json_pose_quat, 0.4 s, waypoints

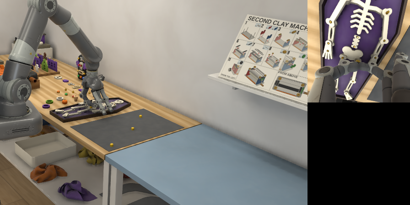R 493 178 34, 1 1 -100, 45 -89 0, 0, tips 0 -11 154, 30 110 169, 0 8 156, -30 112 167. Base. Camera -275 -1666 786, 50 80 -34, 86 -51 7
{"arm": {"position": [0.493, 0.178, 0.034], "rotation": [0.002, -0.973, -0.233, -0.005], "gripper": 0.000, "thumb": [0.000, -0.011, 0.154], "index": [0.030, 0.110, 0.169], "middle": [0.000, 0.008, 0.156], "ring": [-0.030, 0.112, 0.167]}, "base": [0.000, 0.000, 0.000]}

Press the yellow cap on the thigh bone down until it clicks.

{"arm": {"position": [0.492, 0.179, 0.031], "rotation": [0.000, -0.972, -0.233, 0.000], "thumb": [0.000, -0.008, 0.156], "index": [0.030, 0.109, 0.169], "middle": [0.000, 0.000, 0.156], "ring": [-0.030, 0.104, 0.172]}}
